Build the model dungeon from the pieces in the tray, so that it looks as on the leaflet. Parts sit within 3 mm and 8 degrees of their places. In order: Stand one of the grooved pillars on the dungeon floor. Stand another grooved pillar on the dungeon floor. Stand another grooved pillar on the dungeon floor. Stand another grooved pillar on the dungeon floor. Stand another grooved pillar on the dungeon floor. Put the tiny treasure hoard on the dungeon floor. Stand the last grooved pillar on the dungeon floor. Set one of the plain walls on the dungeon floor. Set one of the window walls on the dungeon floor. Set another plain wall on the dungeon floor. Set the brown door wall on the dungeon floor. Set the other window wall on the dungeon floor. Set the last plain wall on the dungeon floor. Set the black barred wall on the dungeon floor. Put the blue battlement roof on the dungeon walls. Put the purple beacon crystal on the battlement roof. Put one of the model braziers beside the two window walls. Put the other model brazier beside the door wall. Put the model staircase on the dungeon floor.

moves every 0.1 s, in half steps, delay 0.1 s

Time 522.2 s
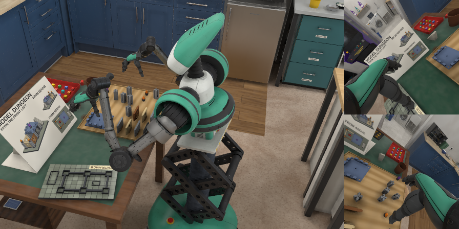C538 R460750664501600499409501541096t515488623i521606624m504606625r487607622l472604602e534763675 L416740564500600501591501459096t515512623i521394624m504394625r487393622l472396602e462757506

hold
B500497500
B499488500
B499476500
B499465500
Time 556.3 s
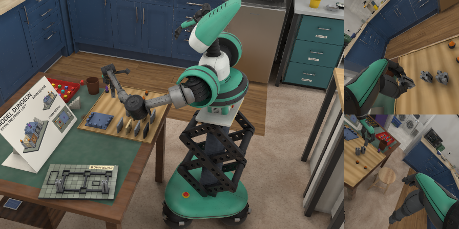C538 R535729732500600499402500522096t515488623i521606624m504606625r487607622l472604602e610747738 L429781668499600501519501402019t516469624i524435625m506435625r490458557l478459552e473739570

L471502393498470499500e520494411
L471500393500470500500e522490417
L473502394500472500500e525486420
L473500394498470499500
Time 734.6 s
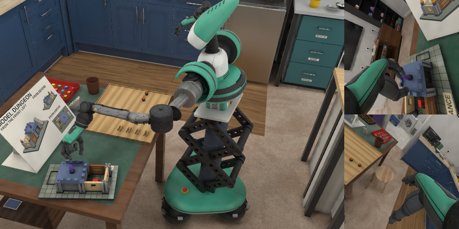C538 R535729742500600500403500524096t515488623i521606624m504606625r487607622l472604602e604750746 L409769524517594470588499547034t514478624i524429625m506429625r490460566l479461559e503713521

L543516601511526493500
L543514601511526493500
L543514601510526495500
L543514601510526495500
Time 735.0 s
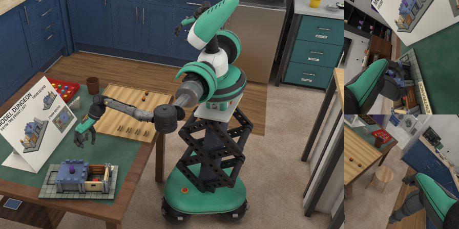C538 R535729742500600500403500524096t515488623i521606624m504606625r487607622l472604602e604750746 L418772545515595474595493529034t514478624i524429625m506429625r490460566l479461559e507712519

L543516601510526495500
L543516601510526497500
L542514599510526497500
L542514599510526497500
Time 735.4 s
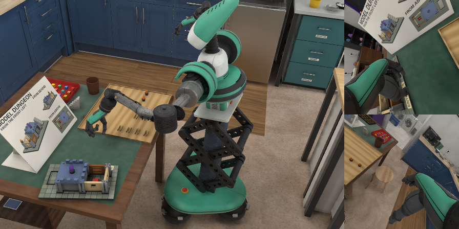C538 R535729742500600500403500524096t515488623i521606624m504606625r487607622l472604602e604750746 L427775567512597477599490510034t514478624i524429625m506429625r490460566l479461559e506712520

L543514601510526497500
L544514600510526497500
L544514600510526497500
L542514599509526499500
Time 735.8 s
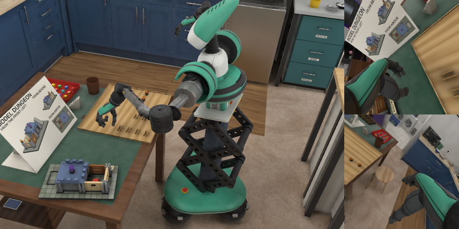C538 R535729742500600500403500524096t515488623i521606624m504606625r487607622l472604602e604750746 L436778588510598482599488490034t514478624i524429625m506429625r490460566l479461559e501715522

L542514601509528499500e462518527
L543514601509528499500e461520530
L542512599509526499500e458522538
L544516600509526499500e456526543
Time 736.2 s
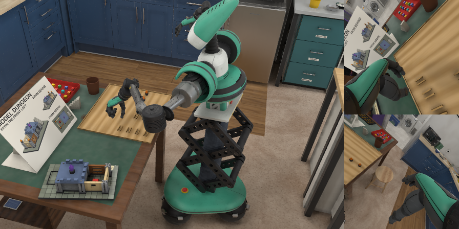C538 R535729742500600500403500524096t515488623i521606624m504606625r487607622l472604602e604750746 L445780610507599486595489470034t514478624i524429625m506429625r490460566l479461559e494719528

L542514601508528501500e455526547
L544514600508528501500
L544512600508526501500
L544512600508526501500
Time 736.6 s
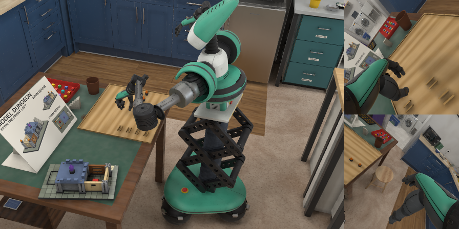C538 R535729742500600500403500524096t515488623i521606624m504606625r487607622l472604602e604750746 L455784631505599490587491451034t514478624i524429625m506429625r490460566l479461559e484725538

L544514600506528500500
L544514600506528502500
L544514600508526503500e472526577
L544514600508526503500e476522576
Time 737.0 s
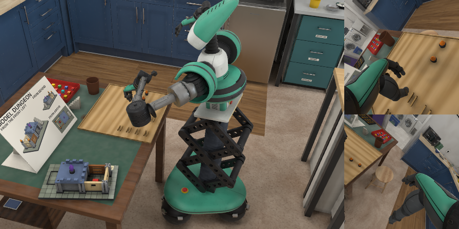C538 R535729742500600500403500524096t515488623i521606624m504606625r487607622l472604602e604750746 L464786652503600494575494435034t514478624i524429625m506429625r490460566l479461559e476732553

L540512594508526503500e481522574
L537512584508524503500e488522568
L526514561506516502500e495516549
L516514538504510501500
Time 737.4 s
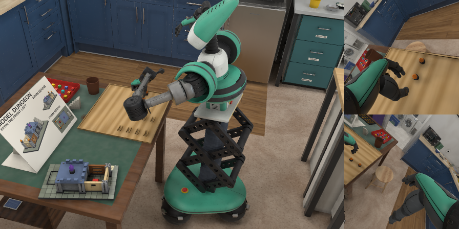C538 R535729742500600500403500524096t515488623i521606624m504606625r487607622l472604602e604751746 L473789672501600498562498422034t514478624i524429625m506429625r490460566l479461559e472737569

L507510515
hold
hold
hold
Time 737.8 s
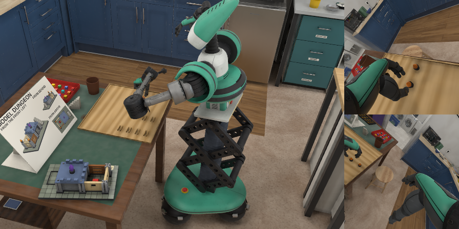C538 R535729742500600500403500524096t515488623i521606624m504606625r487607622l472604602e604750746 L475791677500600500558500419034t514478624i524429625m506429625r490460566l479461559e471739573

L500512496
L500524494
L500534494
L499538497t501498500i500502500m500503500
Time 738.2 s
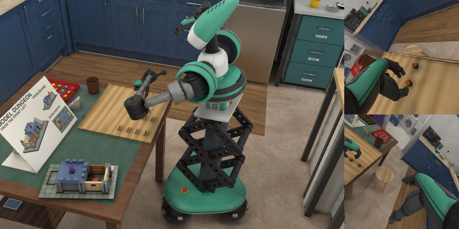C538 R535729742500600500403500524096t515488623i521606624m504606625r487607622l472604602e604750746 L475795677500600500558500419034t514478624i524429625m506429625r490460566l479461559e472740572

L500536500t501496500i500504500m500505500
L500528500i500504500m500505500
L501514498t500497500i500504500m500505500
L501504498t500497500i500504500m500504500
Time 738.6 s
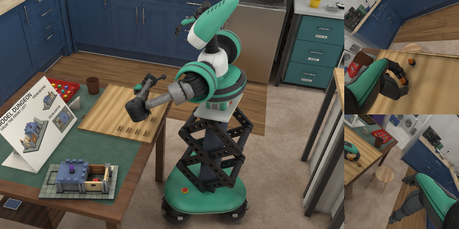C538 R535729742500600500403500524096t515488623i521606624m504606625r487607622l472604602e604750746 L475802677500600500559500419026t515474624i524433625m506434625r490460566l479461559e473743572

Li500504500
L500500500t500497500i500504500m500504500
Lt500497500i500505500m500505500
Lt500497500i500505500m500505500
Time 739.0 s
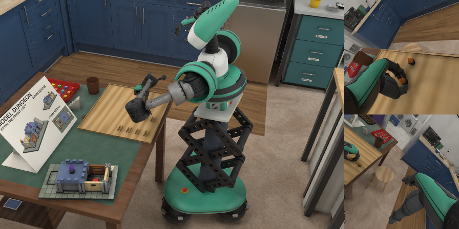C538 R535729742500600500403500524096t515488623i521606624m504606625r487607622l472604602e604750746 L475802676500600500559500419019t515471624i524437625m506438626r490460566l479461559e473743572

Lt500501500i499500500m500506500
Lt500497499i499501499m500502499
Lt501490498i499504499m500503498r500500498l500500498
Lt501485496i500506498m500503497r500500497
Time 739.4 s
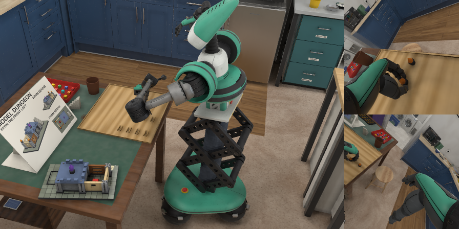C538 R535729742500600500403500524096t515488623i521606624m504606625r487607622l472604602e604750746 L475802676500600500559500419017t515472624i523439625m506442626r490460566l479461559e473743572

Lt501490498i500505499m500503498l501500497
Lt500492498i499506498m500504498r500500497
Lt501492498m500504499r500500497l501499497
Li499507498
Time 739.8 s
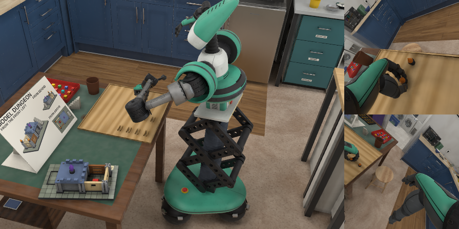C538 R535729742500600500403500524096t515488623i521606624m504606625r487607622l472604602e604750746 L475802676500600500559500419013t515468624i524440625m506443625r490460562l479461556e473743572

Lt501491498r500500497l500500498
Ll500500498
L500496500t502490497r500499497l500500498
L500480496i498506498l500499498
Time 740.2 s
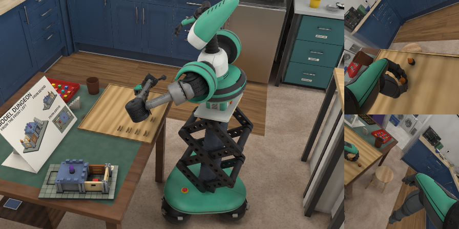C538 R535729742500600500403500524096t515488623i521606624m504606625r487607622l472604602e604750746 L475802676500600500559500419012t515469624i524440625m506443625r490460559l479460553e473743572

L497464484500502500500
L492462452500506500500t502490497i498507498r500499499l500499499
L487470420500508500500t502489497l500499499e510460414
L480478399500510500500r500499499e523454393
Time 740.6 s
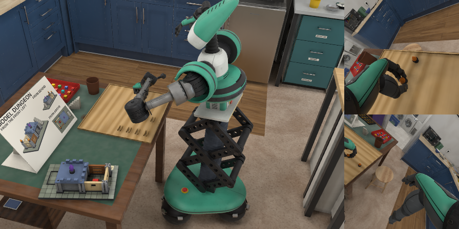C538 R535729742500600500403500524096t515488623i521606624m504606625r487607622l472604602e604750746 L474795670500600500556500417012t515468624i524440625m506443625r490459557l478459552e473740567

L478484392500512500500t501487496i499509497m500504498r499499499e537452388
L480488388499512497500r499499499e550450388
L480486388499512497500m500505498
L480488388498512499500t502487496i498509497
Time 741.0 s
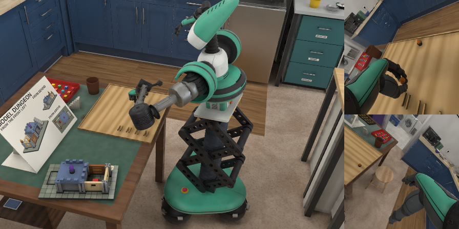C538 R535729742500600500403500524096t515488623i521606624m504606625r487607622l472604602e604750746 L469792647500600500549500413012t515468624i524440625m506443625r490458556l478459551e481730544

L480488388500512500500
L480488388501512498500
L480486388499510497500
L479486390499510497500
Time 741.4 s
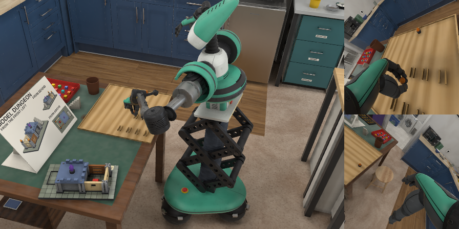C538 R535729742500600500403500524096t515488623i521606624m504606625r487607622l472604602e604750746 L465789623499600500542501409011t515468624i524440625m506444625r490458556l478459551e497719525

L479488390501512498500
L479488390500512500500e578468467
L480486388498512499500
L479486390499514497500
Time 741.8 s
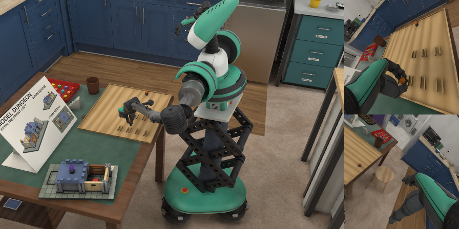C538 R535729742500600500403500524096t515488623i521606624m504606625r487607622l472604602e604750746 L460787600499600500535500406011t515468624i524440625m506444625r490458556l478459551e515710516

L479486390501514498500t503487497r500499500
L479486390500512500500
L482488389500512500500
L481488391501512498500
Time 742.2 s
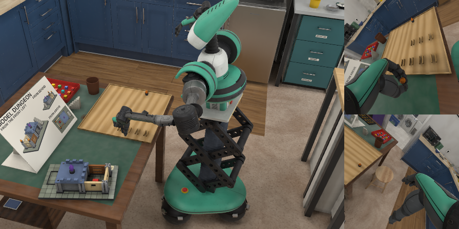C538 R535729742500600500403500524096t515488623i521606624m504606625r487607622l472604602e604750746 L456784576499600500527500404012t516468624i524440625m506444625r490457556l478459551e527707513

L479486390501512498500e511512498
L479486390498512499500e507514498
L479488390498512499500t502486496i498510497m500503499
L479488390498512499500
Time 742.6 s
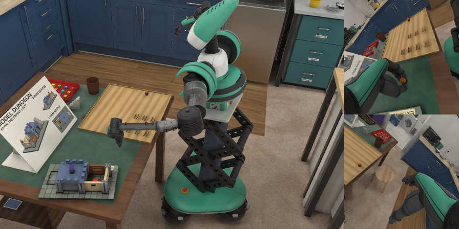C538 R535729742500600500403500524096t515488623i521606624m504606625r487607622l472604602e604751746 L452781553500600500519500402012t516468624i524440625m506444625r490457556l478459551e531708512

L479488390498512499500
L479488390498512499500
L478488392500512500500
L478488392498512499500
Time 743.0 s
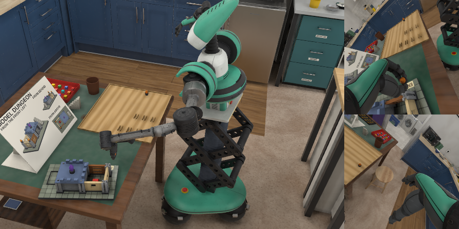C538 R535729742500600500403500524096t515488623i521606624m504606625r487607622l472604602e604750746 L447779529500600500510500401012t516468624i524440626m506443625r490457556l478459551e527710513

L478488392498512499500
L479490394498510499500
L480496405497510501500
L485512437
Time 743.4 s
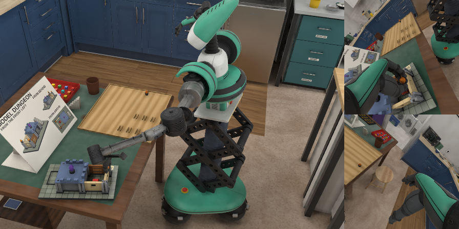C538 R535729742500600500403500524096t515488623i521606624m504606625r487607622l472604602e604751746 L443776507500600501502501400012t516468624i524440626m506443625r490457556l478459551e515713516

L493526467496504499500
L496520488
L499508497
hold
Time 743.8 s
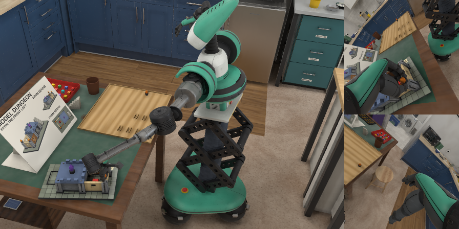C538 R535729742500600500403500524096t515488623i521606624m504606625r487607622l472604602e604751746 L442780500500600500500500400012t516468624i524440626m506443625r490457556l478459551e504716521

hold
L498502499492500497500
L497502501487498495500
L495502502481498493500
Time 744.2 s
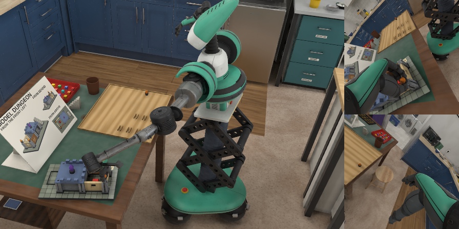C538 R535729742500600500403500524096t515488623i521606624m504606625r487607622l472604602e604750746 L441780500501600496500496400012t516468624i524440626m506443625r490457556l478459551e504716521

L497502501479498492500
L497504501482500491500
L497502501486500493500
L497502501
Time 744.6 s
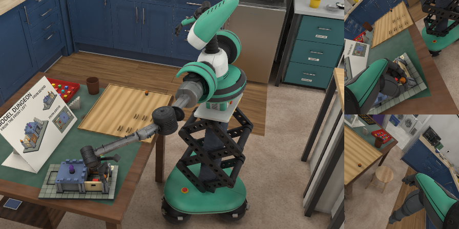C538 R535729742500600500403500524096t515488623i521606624m504606625r487607622l472604602e604750746 L441781499507598483500483401012t516468624i524440626m506443625r490457556l478459551e506715520

Lt503486496i497511496m500503499
hold
hold
L500506500
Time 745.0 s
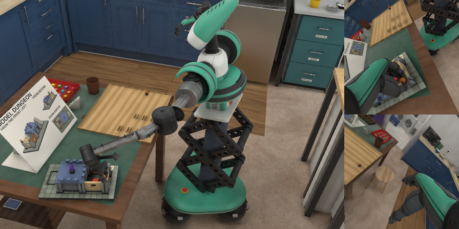C538 R535729742500600500403500524096t515488623i521606624m504606625r487607622l472604602e604750746 L441781499508598481500481402012t516468624i523440626m506443625r490457556l478459551e506715520

L500514500498500499500
L499516502
L499512502
L500510500
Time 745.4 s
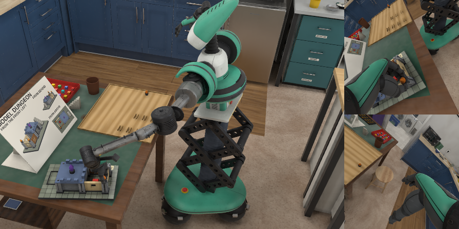C538 R535729742500600500403500524096t515488623i521606624m504606625r487607622l472604602e604750746 L441784500508598481500480402012t516468624i523440626m506444625r490457556l478459551e505715520

L501510498
L501508498
L501506498m500501500
hold
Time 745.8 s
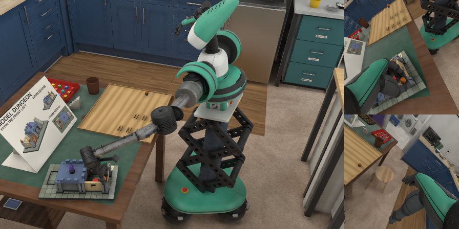C538 R536729742500600500403500524096t515488623i521606624m504606625r487607622l472604602e604750746 L441785500508598481500481402012t517469624i523440625m506444625r490457556l478459551e505715520

hold
Lt501493498i499505498
Lt500501500i500501500
Li500499500m500499500
Lt500501500i500498500m500497500
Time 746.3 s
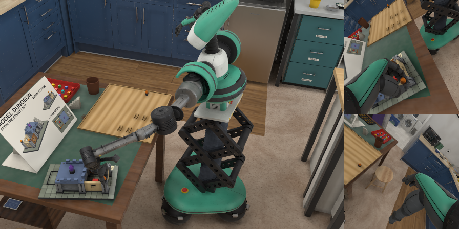C538 R536729742500600500403500524096t515488623i521606624m504606625r487607622l472604602e604750746 L441785500508598481500481402013t517470625i523440625m506445624r490457556l478459551e505715520

Lt500501500i500497500m500496500
Lt500502500i500496501m500495501
Lt499508499i500489500m500485501r500502503l500500502
Lt499506500i500488500m500483502r500501503l500501503
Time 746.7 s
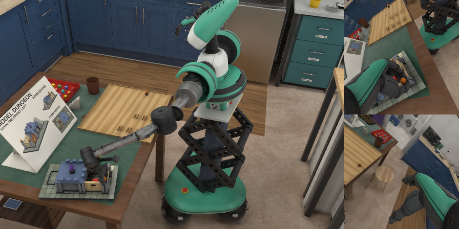C538 R535729742500600500403500524096t515488623i521606624m504606625r487607622l472604602e604750746 L441785500508598481500481402016t516472625i523439625m506443623r490457556l478459551e505715520

Lt499503500i500489500m500482503r500502507l501503504
Lt499499500m500484503l501502505
L500494500i501496500r500500504l500500503
L500476500m500502500r500500502l500500503
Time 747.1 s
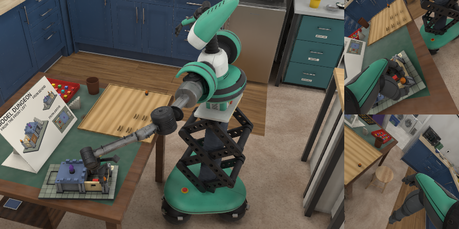C538 R536729742500600500403500524096t515488623i521606624m504606625r487607622l472604602e604750746 L441785500508598481500481402035t515477625i523429625m506425625r490459562l479461556e505715520

L505454510i501500500m500507500r500500502
L510436531i500504500m500507500l501500502
L513444558502498501500t500497499i500501500m500499499r500501501
L517476585t500501500i500502500m501500500r500501501
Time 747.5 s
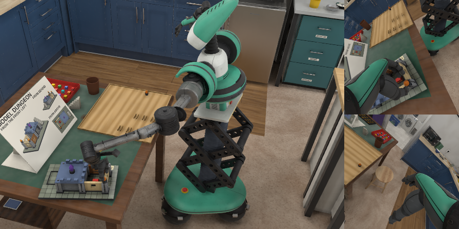C538 R535729741500600500403500524096t515488623i521606624m504606625r487607622l472604602e604750746 L441776503508598480500480402034t515476624i524427625m506428625r490459565l478461559e510713518

L521502604504498501500t500502500e552496481
L521510610m500502500e548502486
L521510610506498502500e536502490
L524512609e524496494
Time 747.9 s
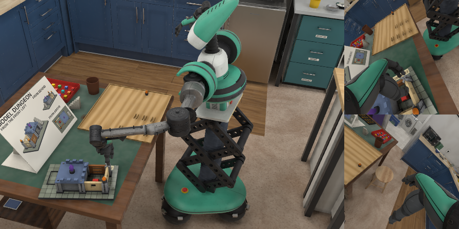C538 R535729742500600500403500524096t515488623i521606624m504606625r487607622l472604602e604750746 L445774523507598482501481402034t515477624i524429625m507428625r490460566l479461559e520712514

L524512609504498501500
L521510610506498502500
L521510610
L521512610504498500500
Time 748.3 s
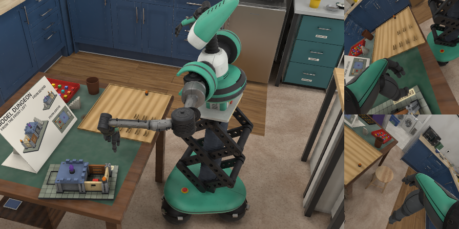C538 R535729742500600500403500524096t515488623i521606624m504606625r487607622l472604602e604750746 L450776546505599484503484401034t515478624i524429625m506429625r490460566l479461559e525711513

L521512610504498500500
L521510610506498502500
L522510608
L522510608504498501500
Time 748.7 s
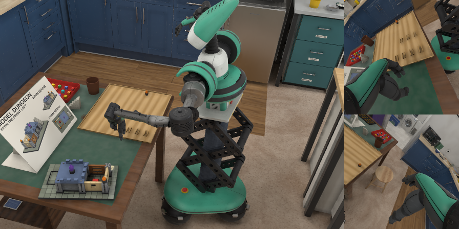C538 R535729742500600500403500524096t515488623i521606624m504606625r487607622l472604602e604750746 L454778569505599487504486401034t515478624i524429625m506429625r490460566l479461559e522710514

L522510608504498501500
L521510610506498502500
L521512610
L520510608503498503500
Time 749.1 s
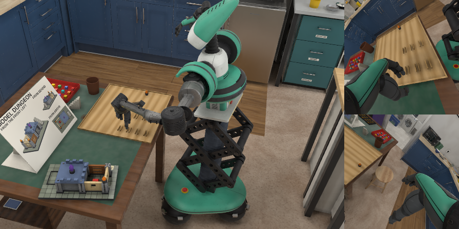C538 R535729742500600500403500524096t515488623i521606624m504606625r487607622l472604602e604750746 L459781593505599489505489401034t515478624i524429625m506429625r490460566l479461559e513712517

L520510608503498503500
L522510608506498502500
L521510610
L522510608503498503500e428520556
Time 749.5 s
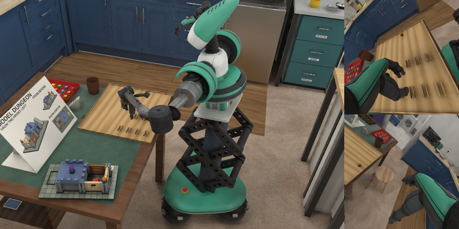C538 R535729742500600500403500524096t515488623i521606624m504606625r487607622l472604602e604750746 L463783616504600492506491401034t515478624i524429625m506429625r490460566l479461559e500716523

L521510610503498503500
L519508609505498504500
L522510608
L522510608504498501500
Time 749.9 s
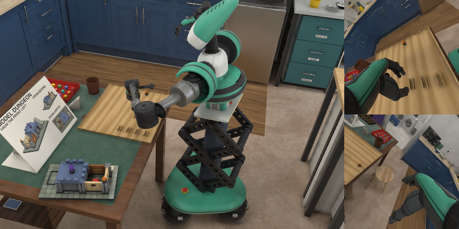C538 R535729742500600500403500524096t515488623i521606624m504606625r487607622l472604602e604750746 L468785639502600494507494400034t515478624i524429625m506429625r490460566l479461559e484721537

L520510608504498501500
L519510609505498504500e456520597
L521510610505498504500e463516599
L522510608505498504500e471518602
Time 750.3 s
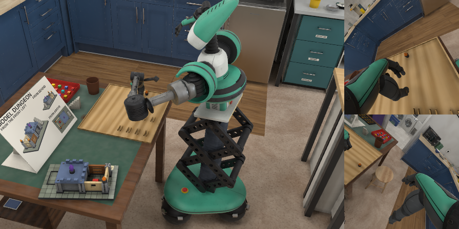C538 R535729742500600500403500524096t515488623i521606624m504606625r487607622l472604602e604750746 L473787662502600496508496400034t515478624i524429625m506429625r490460566l479461559e473726556

L521512604e480520599
L517510598504498501500e488520596
L512510581e495516577
L510516553503498503500e500514551
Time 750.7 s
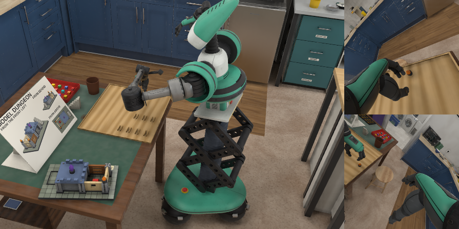C538 R535729742500600500403500524096t515488623i521606624m504606625r487607622l472604602e604750746 L477789685501600499509498400034t515478624i524429625m506429625r490460566l479461559e468729578

L505512527
L499506508
hold
hold
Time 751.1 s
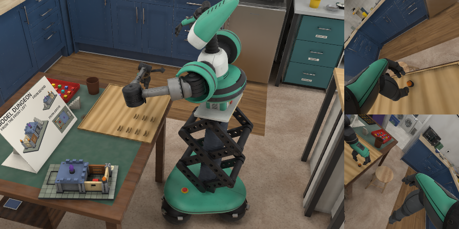C538 R535729742500600500403500524096t515488623i521606624m504606625r487607622l472604602e604750746 L479792693500600500510500401034t515478624i524429625m506429625r490460566l479461559e468731585

L500500500
L500506500
L501518498
L501530498
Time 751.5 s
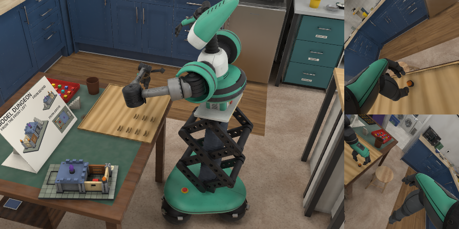C538 R535729742500600500403500524096t515488623i521606624m504606625r487607622l472604602e604750746 L478792693499600500510500401034t515478624i524429625m506429625r490460566l479461559e468731585

L500536500
L500536500t500496500i500504500m500504500
L501532498
L501522498t500496500i500504500m500504500
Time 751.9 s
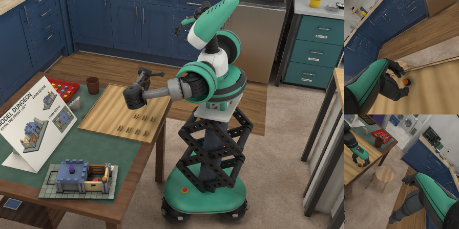C538 R535729742500600500403500524096t515488623i521606624m504606625r487607622l472604602e604750746 L479799693500600500510500401033t515477624i524430625m506430625r490460566l479461559e469735585

Lt500496500i500504500m500504500
Li500504500m500504500
Lt500496500i500504500
Lt500496500i500504500m500504500
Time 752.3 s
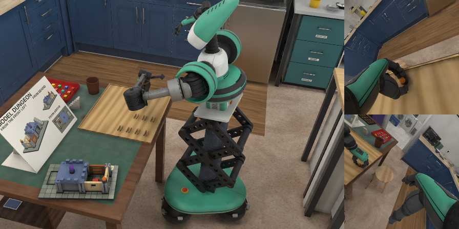C538 R535729742500600500403500524096t515488623i521606624m504606625r487607622l472604602e604750746 L479802692500600500510500401022t515472624i524435625m506435625r490460566l479461559e470736585

Li500504500m500504500
Lt500501500i499500500m500504500
Lm500505500
Lt500495499i499502500m500501500
